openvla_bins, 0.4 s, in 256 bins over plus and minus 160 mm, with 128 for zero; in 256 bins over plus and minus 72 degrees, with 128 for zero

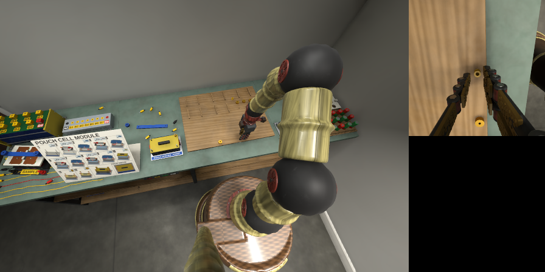R 240 -5 989, 0 45 90, 20 88 -44, 25. Camera 943, 0 -45 -89

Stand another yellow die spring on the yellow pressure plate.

128 136 143 128 128 128 49
